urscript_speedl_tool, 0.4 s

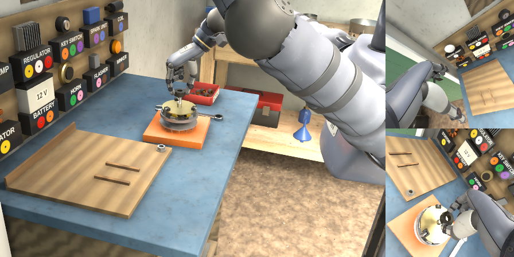R -12 432 1057, 0 100 0, -98 0 -18, 14, tips 15 27 124, 15 66 125, 6 45 63, -10 43 56, -22 41 51. L -119 127 789, 0 100 0, 100 0 -8, 96, tips 15 12 123, 21 -106 124, 4 -106 125, -13 -107 122, -28 -104 102. Base. Camera 570, 3 46 89, 100 -6 0

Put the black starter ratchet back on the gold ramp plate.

speedl(in_tool([-0.004, -0.003, 0.023, 0.00, 0.00, 0.00]), a=5) # right
rq_move(253) # right
set_thumb([0.000, 0.000, 0.000]) # right
set_index([0.000, 0.000, 0.000]) # right
set_middle([0.000, 0.000, 0.000]) # right
set_ring([0.000, 0.000, 0.000]) # right
set_little([0.000, 0.000, 0.000]) # right
speedl(in_tool([0.000, 0.000, 0.000, 0.00, 0.00, 0.00]), a=5) # left
rq_move(0) # left
set_thumb([0.000, 0.000, 0.000]) # left
set_index([0.000, 0.000, 0.000]) # left
set_middle([0.000, 0.000, 0.000]) # left
set_ring([0.000, 0.000, 0.000]) # left
set_little([0.000, 0.000, 0.000]) # left
set_base([0.000, 0.000, 0.000])
